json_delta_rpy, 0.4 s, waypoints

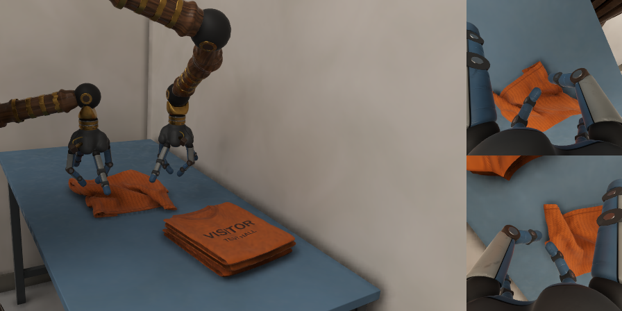R 631 -112 930, 0 0 -100, -30 95 0, 17, tips 0 -20 176, 139 0 164, 0 17 175, -145 0 159. L 346 -21 929, 2 0 -100, -98 17 -2, 28, tips 0 25 177, 141 0 162, 0 -23 177, -143 0 160. Base. Camera -393 -1308 1489, 71 64 -30, 68 -73 7

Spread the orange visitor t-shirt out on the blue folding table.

{"right": {"position": {"x": -27.2, "y": -11.8, "z": -60.2}, "rotation": {"roll": 0.1, "pitch": 0.2, "yaw": -16.5}, "grip": 0.16, "thumb": {"thumb_x": 0.0, "thumb_y": -5.4, "thumb_z": 3.3}, "index": {"index_x": 7.7, "index_y": 0.0, "index_z": -6.4}, "middle": {"middle_x": 0.0, "middle_y": 8.5, "middle_z": 4.0}, "ring": {"ring_x": -1.5, "ring_y": 0.0, "ring_z": -1.2}}, "left": {"position": {"x": 13.6, "y": -6.7, "z": -60.3}, "rotation": {"roll": -0.4, "pitch": -1.6, "yaw": -4.2}, "grip": 0.18, "thumb": {"thumb_x": 0.0, "thumb_y": 2.6, "thumb_z": 1.1}, "index": {"index_x": 5.0, "index_y": 0.0, "index_z": -5.0}, "middle": {"middle_x": 0.0, "middle_y": -5.2, "middle_z": 2.1}, "ring": {"ring_x": -2.9, "ring_y": 0.0, "ring_z": -2.8}}, "base": {"forward": 0.0, "left": 0.1, "turn_left": 0.0}}
